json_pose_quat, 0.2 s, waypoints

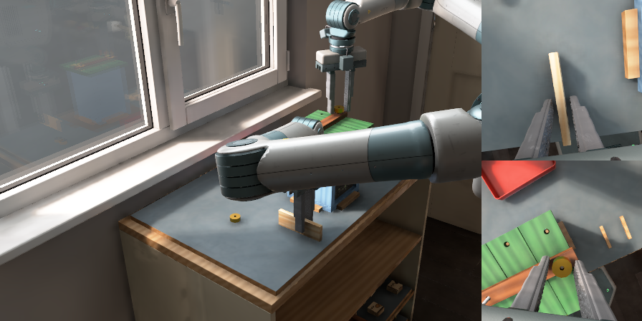R 547 -163 264, 0 0 -100, -65 -76 0, 38. L 503 117 47, 0 0 -100, -10 -99 0, 27. Base. Camera -33 1121 816, 52 -72 -45, -82 -57 -4
{"right": {"position": [0.547, -0.163, 0.264], "rotation": [0.001, 0.938, -0.347, 0.000], "gripper": 0.038}, "left": {"position": [0.503, 0.117, 0.047], "rotation": [0.001, 0.999, -0.051, 0.001], "gripper": 0.027}, "base": [0.000, 0.000, 0.000]}

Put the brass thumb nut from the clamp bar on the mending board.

{"right": {"position": [0.547, -0.164, 0.264], "rotation": [0.000, 0.771, -0.637, 0.001]}, "left": {"position": [0.504, 0.117, 0.046], "rotation": [0.000, 0.999, -0.054, 0.003]}, "base": [0.000, 0.000, -0.001]}
